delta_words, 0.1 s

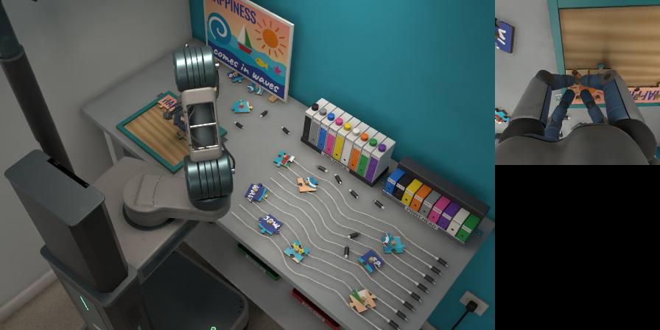R -161 1204 1126, 0 100 0, -1 0 100, 21, tips 0 -20 157, 20 0 157, 0 20 157, -20 0 157. Base. Camera 1270, 0 77 63, 100 -1 0

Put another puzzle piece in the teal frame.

R right 42 near 50 cw 2 open 1t500500500i500500500 B500500500
